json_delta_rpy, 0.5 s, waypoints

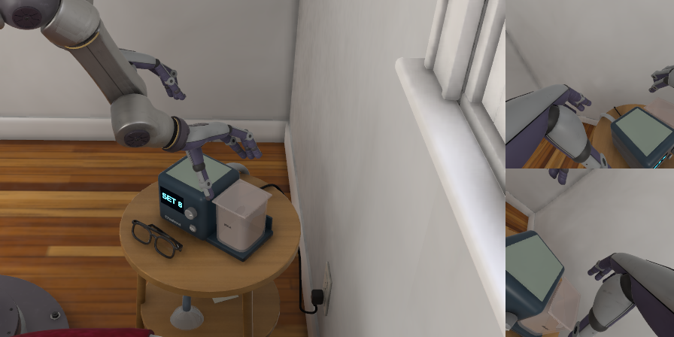R 658 43 189, 48 -5 -88, 54 81 25, 106, tips 16 -10 136, 28 112 138, 6 113 138, -17 113 134. L 485 203 232, 34 -22 -92, -70 -71 -9, 106, tips 17 12 136, 28 -115 137, 6 -116 138, -18 -116 134. Camera 745 -1034 1025, -3 79 -61, 100 6 4

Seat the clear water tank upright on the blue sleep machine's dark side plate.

{"right": {"position": {"x": -43.9, "y": -17.1, "z": 36.7}, "rotation": {"roll": -0.1, "pitch": 0.3, "yaw": 0.0}, "thumb": {"thumb_x": 0.0, "thumb_y": -0.2, "thumb_z": 0.3}, "index": {"index_x": -0.2, "index_y": 0.4, "index_z": 0.0}, "middle": {"middle_x": 0.0, "middle_y": 0.2, "middle_z": 0.0}, "ring": {"ring_x": -0.3, "ring_y": -0.2, "ring_z": -0.1}}}
